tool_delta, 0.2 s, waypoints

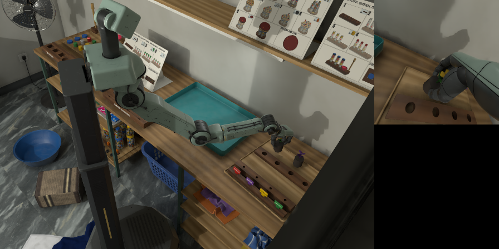R 545 1299 1284, 8 100 4, 89 -9 46, 41, tips 19 26 148, 31 85 150, 8 86 150, -14 52 68. Base. Camera 1400, 2 68 74, 100 -3 0

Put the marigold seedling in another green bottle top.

R516485493500500498486t500510498i500495499m500494498r500500500 B500500500
